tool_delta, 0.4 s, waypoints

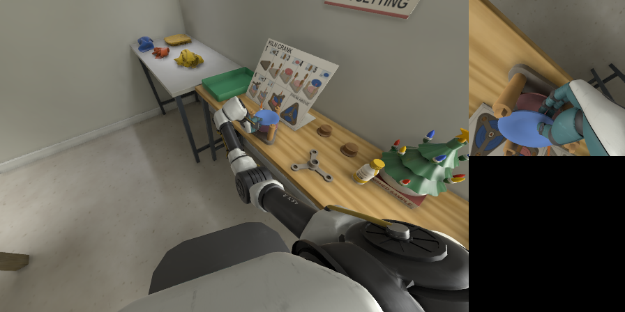R 127 520 614, 72 26 64, -24 96 -12, 11, tips 15 35 124, 24 60 126, 7 61 126, -10 41 58, -22 41 52. Base. Camera 615, 0 79 61, 100 0 0

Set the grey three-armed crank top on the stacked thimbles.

R500499487500500500502t501498500i500501500m500499500r500499505l500499504 B500500500
